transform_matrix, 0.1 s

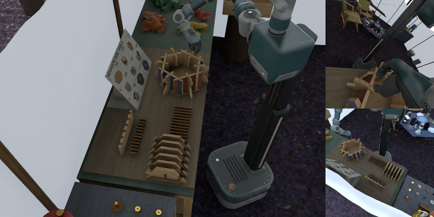R 176 -495 996, 1 2 -100, -48 88 1, 23, tips 15 28 125, 24 66 125, 7 66 126, -10 40 66, -21 39 60. Base. Camera 802 784 2191, -19 -60 -78, -94 35 -4
matrix: -0.879 -0.477 0.011 0.176 -0.477 0.879 0.022 -0.495 -0.020 0.014 -1.000 0.996; gripper: 0.023; thumb: 0.015 0.028 0.125; index: 0.024 0.066 0.125; middle: 0.007 0.066 0.126; ring: -0.010 0.040 0.066; little: -0.021 0.039 0.060
base: 0.000 0.000 0.000

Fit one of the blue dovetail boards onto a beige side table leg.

matrix: -0.908 -0.419 0.029 0.216 -0.418 0.908 0.029 -0.441 -0.039 0.014 -0.999 1.006; thumb: 0.015 0.029 0.125
base: 0.000 0.000 0.001
